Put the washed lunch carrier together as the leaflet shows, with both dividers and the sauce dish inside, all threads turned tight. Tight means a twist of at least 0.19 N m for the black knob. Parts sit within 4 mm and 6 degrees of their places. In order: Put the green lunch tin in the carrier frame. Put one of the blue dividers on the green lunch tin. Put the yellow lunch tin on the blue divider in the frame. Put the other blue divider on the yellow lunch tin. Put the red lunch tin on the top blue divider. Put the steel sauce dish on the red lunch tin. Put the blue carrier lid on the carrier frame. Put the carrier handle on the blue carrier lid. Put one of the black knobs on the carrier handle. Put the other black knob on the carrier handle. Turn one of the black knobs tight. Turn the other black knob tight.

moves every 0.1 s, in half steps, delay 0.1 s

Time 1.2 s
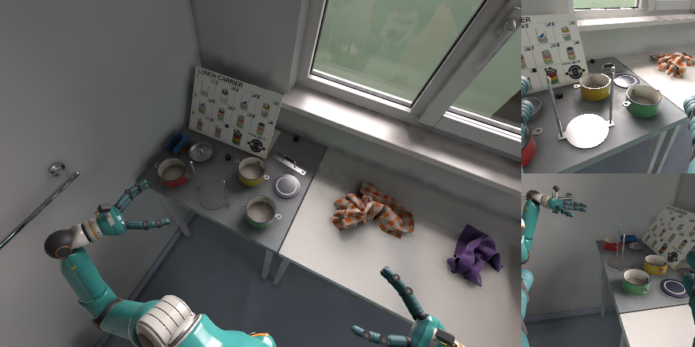C558 R569659268422511561560491579126t500425646i512574647m488574647e616723205 L426678336578518560560503420126t500575645i512426647m488426647e391733266

hold
R499492498e506486485 L500492500
R497474497502500499500e513460462 L499476498502500499500e497480495
R497456495e512436451 L497460495e494464490
R498446493502500499500e508424452 L497450495502500499500e491454494
R499442496e504422460 L499444498e488450499
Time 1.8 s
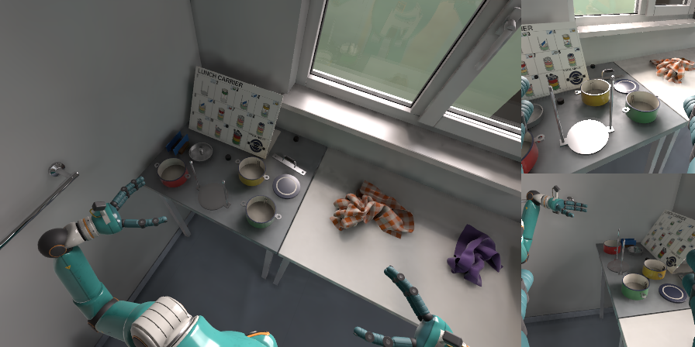C558 R568650266422511561560489579126t500425646i512574647m488574647e619710197 L425669335579516560560504420126t500575645i512426647m488426647e389726265

R498454500e496436466 L498454500e490456498
R500462500e487446470 L500462500e493460496
R503472503e481452469 L501470502e493464494
R506488508498500501500e477462470 L505482505498500501500e494470492
R508506510495500503500e485484478 L504500507495500503500e492482492
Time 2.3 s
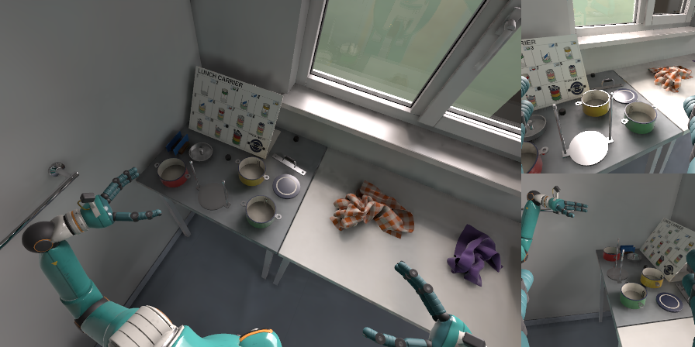C558 R568639267421511561560489579126t500425646i512574647m488574647e616695188 L425659335579516560560504420126t500575645i512426647m488426647e387715264

R504512507 Le493492494
L501504502
hold
R499494498
E477500
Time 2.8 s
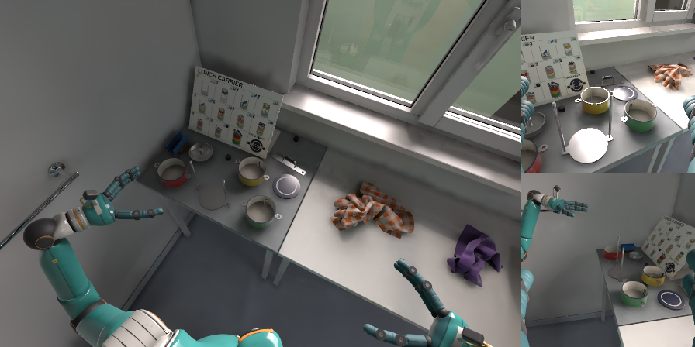C558 R569641268421511561560491579126t500425646i512574647m488574647e615695187 L426660336578518559560503420126t500575645i512426647m488426647e386715263

hold
hold
hold
hold
hold
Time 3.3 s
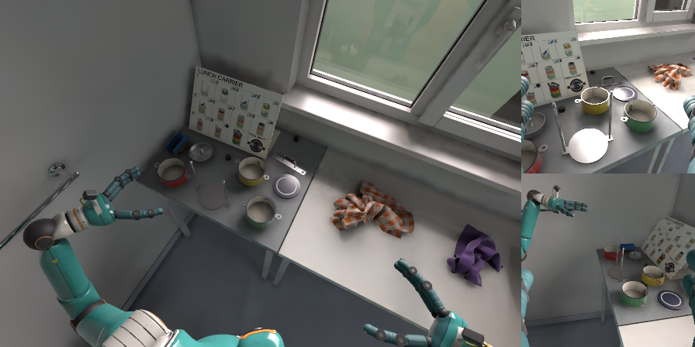C558 R569641268421511561560491579126t500425646i512574647m488574647e615695187 L426660336578518559560503420126t500575645i512426647m488426647e386715263

E500503
E500520
E500546
E500566
E500567
E500546
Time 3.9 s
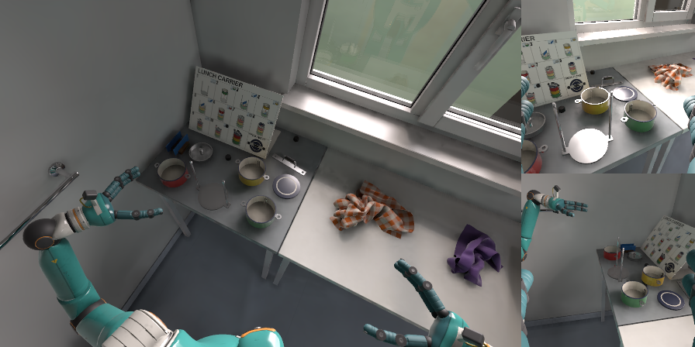C558 R569641268421511561560491579126t500425646i512574647m488574647e615695187 L426660336578518559560503420126t500575645i512426647m488426647e386715263

hold
hold
hold
hold
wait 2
R506512503496504499500t500501500i500499500m500499500 L503494507495502491500t500496500i500504500m500504500
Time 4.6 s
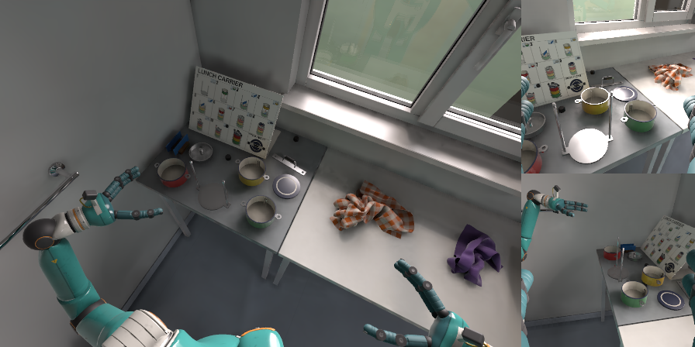C558 R569641268421511561560491579126t500425646i512574647m488574647e615695187 L426660336578518559560503420126t500575645i512426647m488426647e386715263

R511528510492510499500 L508486515487504482500t500488500i500512500m500512500
R516550517488518496500 L516478527478508470500t500488500i500512500m500512500
R521566522485524495500 L522470538470510459500t500490500i500511500m500511500
R526578525479532495500 L525466547463512452500t500493500i500511500m500511500
R530582527475538494500 L526466551461512451500t500494500i500511500m500511500
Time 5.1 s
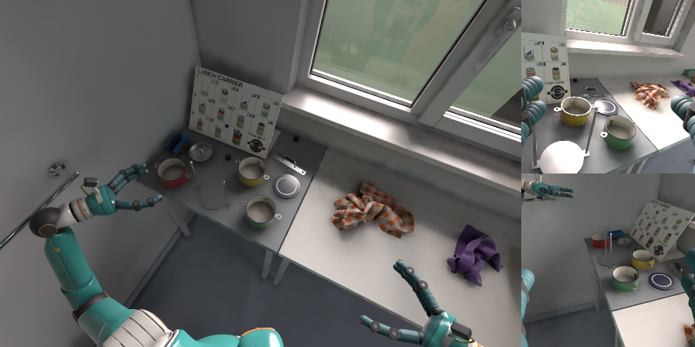C558 R573653272432520571572497570126t500426646i512573647m488573647e615696178 L430654343585507552551472419105t500562646i512440647m488440647e387713272

R528580527475542494500 L526466553459512453500t500494500i500511500m500511500
R526578526477544494500 L528466555457512453500t500494500i500511500m500511500
R524574526479544495500e502492478 L527468557455512452500t500493500i500511500m500511500
R524574526480544497500 L527470559455512454500t500492500i500511500m500511500
R524574528482546497500 L528472563454512456500t500491500i500512500m500512500
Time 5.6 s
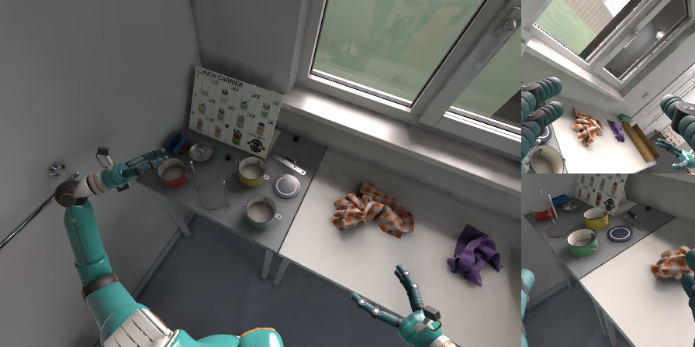C558 R581676280465540585593505536126t500426646i512573647m488573647e615694170 L437645358589486542518425436079t500552646i512456647m488456647e391709285

R524572528483546495500 L530474566454512456500t500491500i500512500m500512500
R524572528485546495500 L532474568454512456500t500491500i500512500m500512500
R524574528486548496500 L533476570452512456500t500492500i500512500m500512500
R525580530488548496500 L535478572452512458500t500489500i500513500m500513500
R527582531491548494500 L537478575450510458500t500488500i500513500m500513500
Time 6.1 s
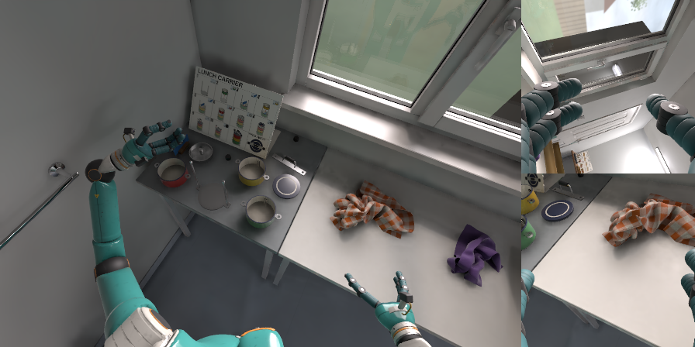C558 R588695287500553585600505497126t500426646i512573647m488573647e612700177 L445638375585469542480406471052t500541646i512471647m488471647e397707294

R528582529493542495500 L538480579450510458500t500488500i500506500m500506500
R524572526495534495500 L540480579452508458500t500487499i500506499m500506499
R519556521496524497500 L542480580450506458500t500486499
R512536514498516498500e486516514 L544478578450504458500t500496499i500504499m500504499
R507518505e495504505 L546478578450504458500t500490496i500511497m500511497
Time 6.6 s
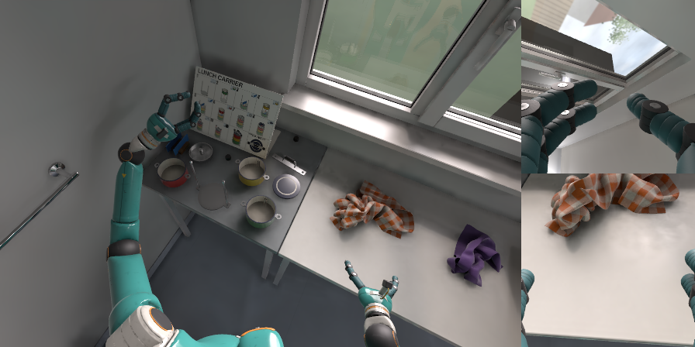C558 R595716295532557576592501461126t500426646i512573647m488573647e602714188 L456631399573457554439423520020t500521645i512484646m488484646e405699308

L548476579450502458500t500496500i500501500m500501500
L549474573452500458500t500490497i500505498m500505498
L548474566454498458500t500502502i500496502m500496502
L546472552458496461500t500499500i500501500m500501500
L540472539463496466500t500493497i500506498m500506498
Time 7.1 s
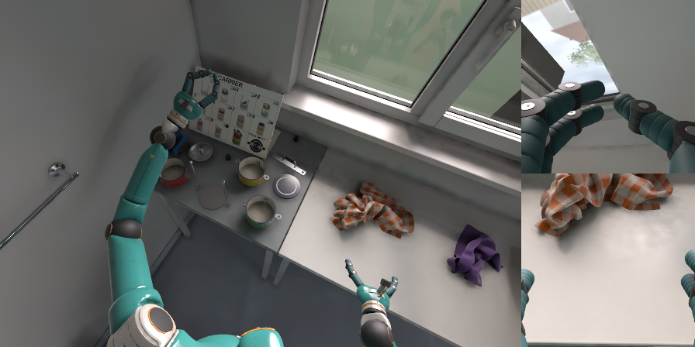C558 R596717296534557575591500459126t500426646i512573647m488573647e601714188 L469624419555458572417469546009t500514644i512488646m488488646e404677317

L537474534467496468500t500500501i500498501m500498501e503390521
L544472531465494464500t500502502e527416523
L553470525462494459500e542430527
L561462512461496455500
L573466502459496453500
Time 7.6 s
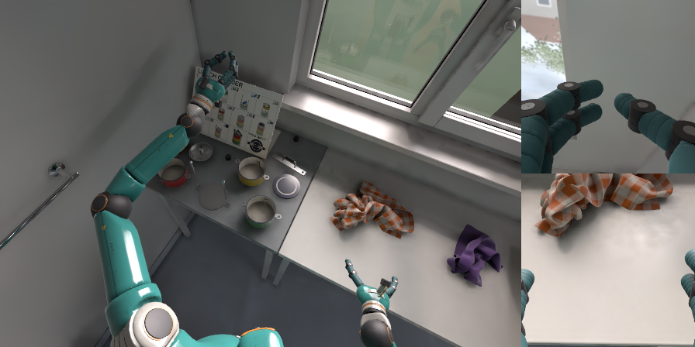C558 R596717296534557575591500459126t500426646i512573647m488573647e602714188 L479616428537467587412516544011t500515645i512487647m488487647e412655324

L583462487459496451500i500499500m500499500
L589466474460498449500
L592472460460498447500
L589474452462498445500
L586482445464496446500
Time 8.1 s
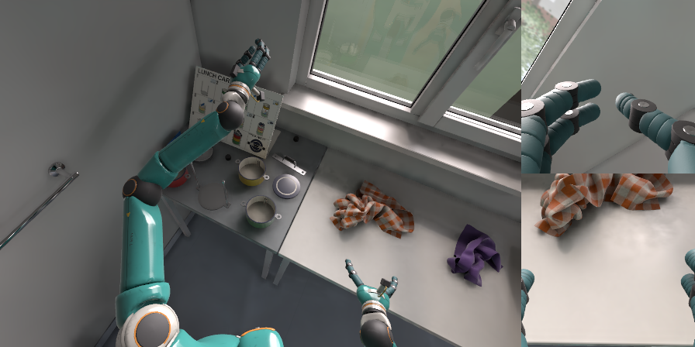C558 R596717296534557575591500459126t500426646i512573647m488573647e602714188 L502608422522487597433570525013t500515646i512486647m488486647e436651332

L585488439464494446500
L582496434466492446500e602490498
L578504432466490446500e597488491
L570512430466488446500
L566524428466484446500
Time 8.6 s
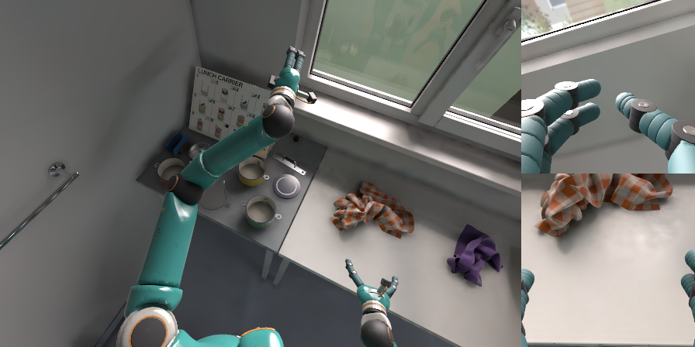C558 R596717295533557575591500459126t500426646i512573647m488573647e601714188 L524607405514508599478597495013t500515646i512486647m488486647e464650331

L562530427466482446500
L556536428466480450500
R500500500 L550542429465476452500
L543544432469476456500
L531540446475480466500
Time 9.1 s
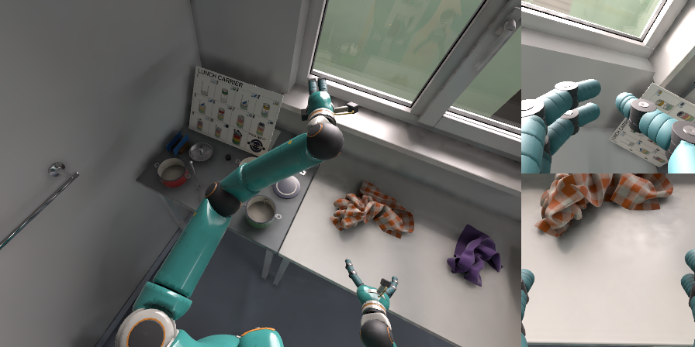C558 R596717295533557575591500459126t500426646i512573647m488573647e601714188 L540617385506534594530589466013t500515646i512486647m488486647e486651323

L522528463482484475500
L511514480488492486500
L503506492e502494498
hold
hold
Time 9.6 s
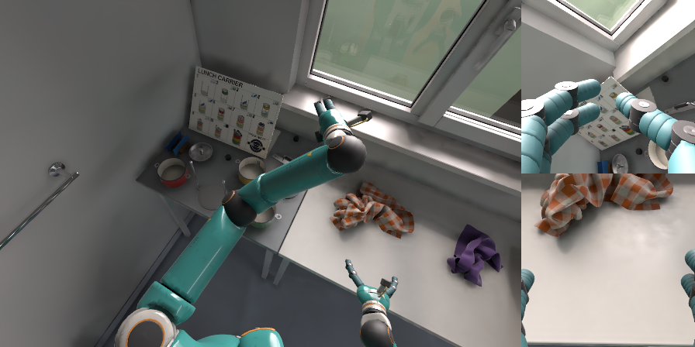C558 R596717295533557575591500459126t500426646i512573647m488573647e601714188 L544623377504544590547578460013t500515646i512486647m488486647e491651320

hold
hold
hold
B500503502
B500507504
B499512507
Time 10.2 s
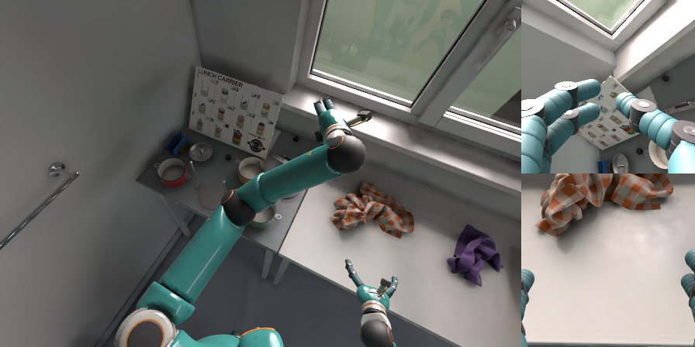C558 R595717296533557575591500460126t500426646i512573647m488573647e600714189 L543623378503543590547579460013t500515646i512486647m488486647e489651321

B499516509
B499520511
B499524513
B499527516
B498530518
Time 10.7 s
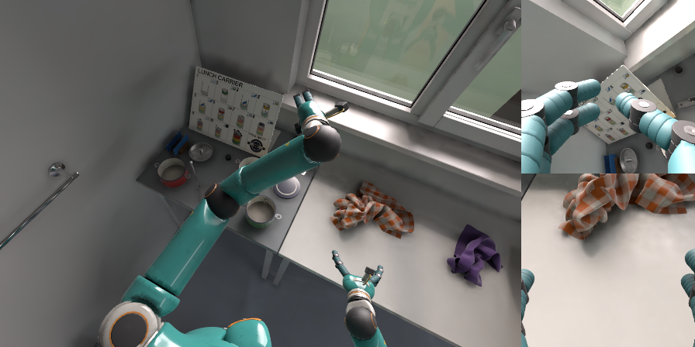C558 R585717305530557576593500463126t500426646i512573647m488573647e594714197 L530623385500543590549579462013t500515646i512486647m488486647e478651326

L498500502 B498532519
B498534519
B498536520
B498537521
B498537522
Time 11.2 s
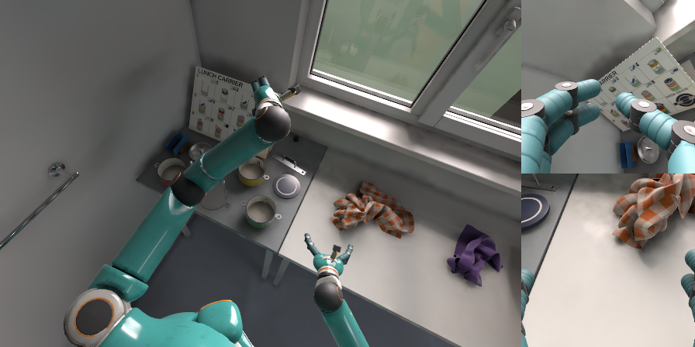C558 R559717323524557578596500470126t500426646i512573647m488573647e576714218 L498623398493543590551579466013t500515646i512486647m488486647e449651336

B497537522
B497536521
B498535520
B498533519
B498531518
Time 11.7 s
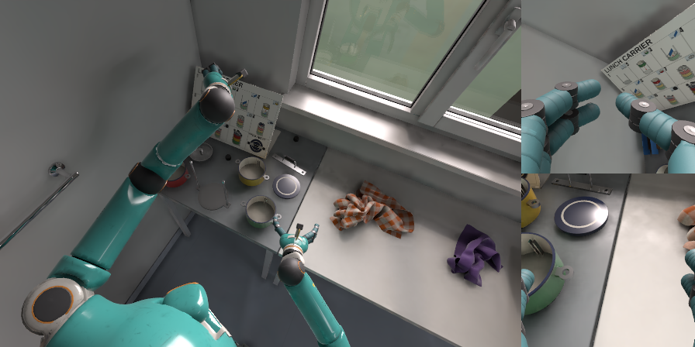C558 R533717338518557580598500478126t500426646i512573647m488573647e558714235 L466623408486543589554579470013t500515646i512486647m488486647e422651342

B498529517
B499526515
B499523513
B499519511
B499515509
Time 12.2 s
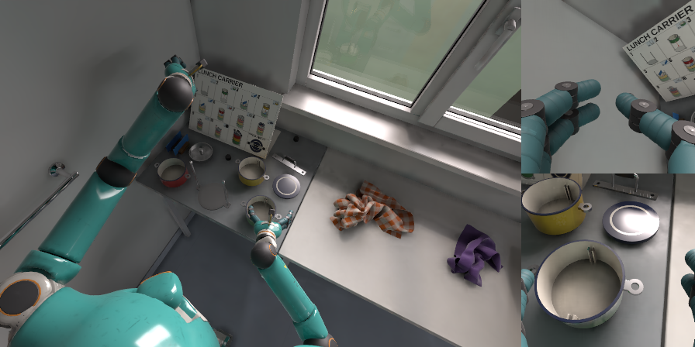C558 R513717349513557581599500484126t500426646i512573647m488573647e545714246 L442623415481544588556579473013t500515646i512486647m488486647e404651346

B500510506
B500506503
hold
hold
hold
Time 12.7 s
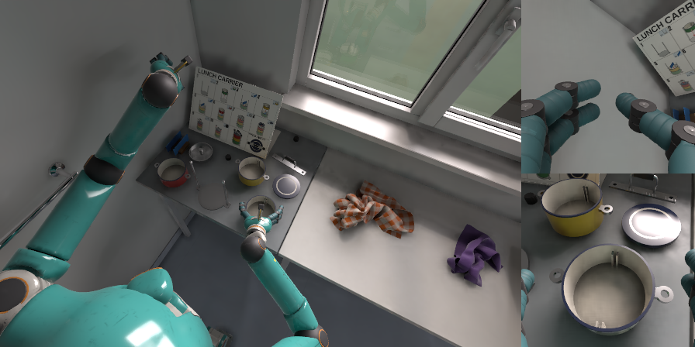C558 R507717351512557581599500486126t500426646i512573647m488573647e542714249 L435623416479544588556579474013t500515646i512486647m488486647e400651346

hold
hold
R495506496500504500500
R493514492500510500500
R490520489501516498500
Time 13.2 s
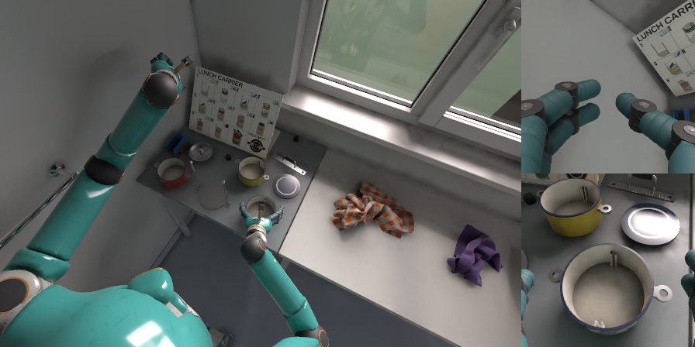C558 R507718350514557581599500483126t500426646i512573647m488573647e541716249 L436623416479543588556579474013t500515646i512486647m488486647e400651346

R486522487503522499500
R484524486504526500500
R484526486503526499500
R489522490503520499500
R493516492503512499500e484510501
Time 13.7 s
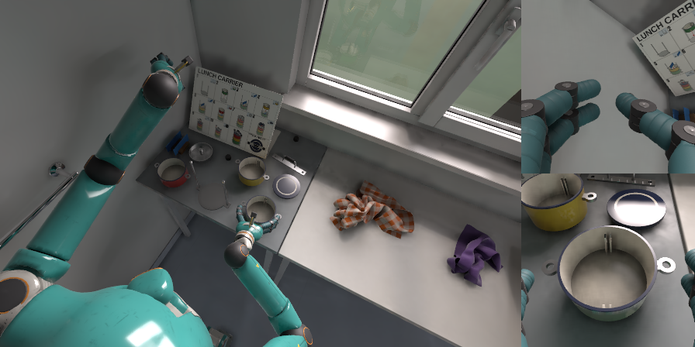C558 R504724347531555577593500463126t500426646i512573647m488573647e530724249 L435623416479543588556579474013t500515646i512486647m488486647e400651346

R495510496501506498500
hold
hold
hold
R502514501
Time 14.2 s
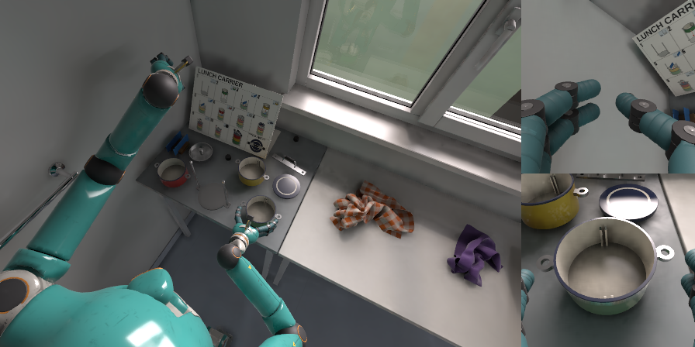C558 R503726346535554577591500459126t500426646i512573647m488573647e529724250 L436623416479543588556579474013t500515646i512486647m488486647e400651346

R503530504
R502550505
R503560508e496510480
R505556513e499504488
R509538519
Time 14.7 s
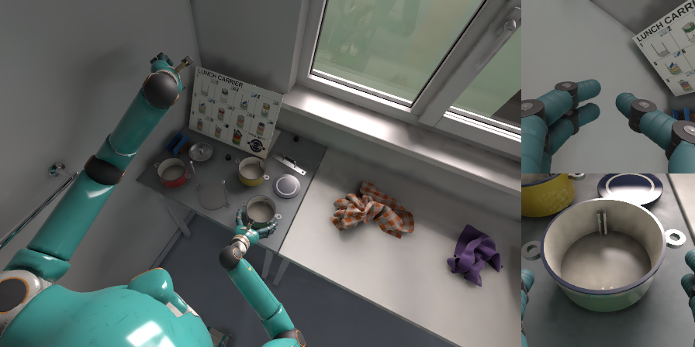C558 R504738348535555576591500459126t500426646i512573647m488573647e528726246 L436623416479544588556579474013t500515646i512486647m488486647e400651346

R510520522
R508510521499500502500
R506504516
R502500505
hold
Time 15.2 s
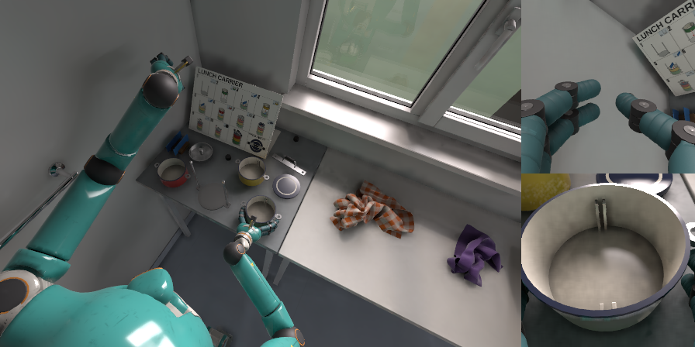C558 R506742353534555576591500459126t500426646i512573647m488573647e527726247 L435623416479543588556579474013t500515646i512486647m488486647e400651346

hold
Rt500504500i500496500m500496500
Rt500512500i500488500m500488500
hold
Rt500510499i500490499m500490499
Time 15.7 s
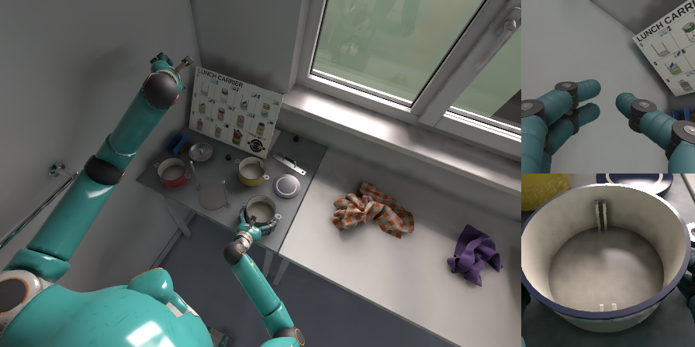C558 R506742353534555576591500459112t500435646i512564647m488563647e527726247 L436623416479543588556579474013t500515646i512486647m488486647e400651346

Rt500500502i500500501m500501501
Rt500509504i500493503m500496503
Rt500518505i500486504m500489504
Rt500520503i500484503m500485503
R500498500t500521501i500481502m500484501
